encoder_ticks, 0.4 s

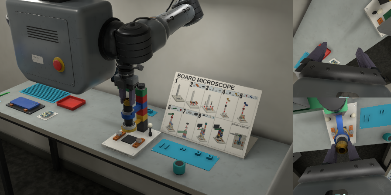R joints 97 5 -115 114 -65 -3 14, 323 6 213, 0 0 -100, 6 -100 0, 35. L joints 106 46 -126 108 -64 4 -87, 454 276 238, 0 0 -100, -83 -56 0, 94. Torso joints 514. Base. Camera -789 -844 914, 74 50 -44, 55 -83 -2
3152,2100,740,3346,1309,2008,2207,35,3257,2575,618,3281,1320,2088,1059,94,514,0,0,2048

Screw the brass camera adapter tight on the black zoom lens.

3102,2121,787,3336,1249,1984,2780,23,3254,2575,620,3280,1320,2086,1058,94,515,0,0,2048
